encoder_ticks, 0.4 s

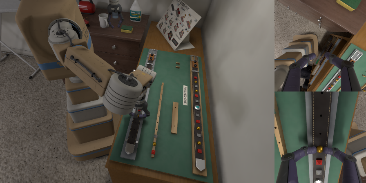R joints 94 67 -122 121 -64 -14 -10, 271 -397 27, 0 0 -100, -87 50 0, 14, tips 0 -17 130, 0 14 130. L joints 128 34 -115 130 -69 21 3, 308 235 213, 0 0 -100, 100 1 0, 25, tips 0 21 146, 0 -20 147. Torso joints 516. Base. Camera 102 -813 757, 23 61 -76, 95 -31 4
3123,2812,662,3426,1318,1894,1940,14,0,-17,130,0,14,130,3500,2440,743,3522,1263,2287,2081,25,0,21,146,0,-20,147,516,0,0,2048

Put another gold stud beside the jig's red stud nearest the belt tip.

3123,2812,662,3426,1318,1894,1939,21,0,-21,130,0,18,130,3500,2440,743,3522,1263,2287,2081,25,0,21,146,0,-20,147,516,0,0,2048
